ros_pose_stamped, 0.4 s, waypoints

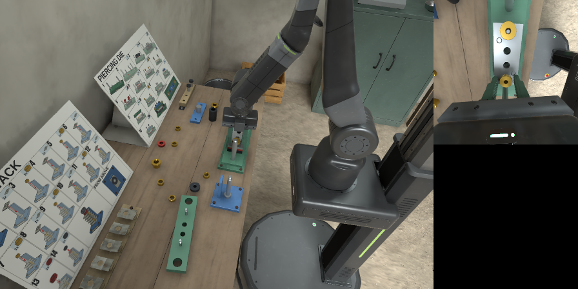R 374 -88 71, 1 0 -100, -100 -5 0, 35. Base. Camera 381 665 775, 6 -71 -70, -99 -14 6
pose: {position: {x: 0.3736, y: -0.0876, z: 0.0709}, orientation: {x: -0.726, y: 0.688, z: -0.003, w: 0.000}}
gripper: {position: 0.0346}
base: {forward: 0.0000, left: 0.0000, turn_left: 0.000}

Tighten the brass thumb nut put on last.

pose: {position: {x: 0.3737, y: -0.0873, z: 0.0709}, orientation: {x: -0.951, y: 0.308, z: -0.003, w: -0.004}}
base: {forward: 0.0000, left: -0.0002, turn_left: 0.000}
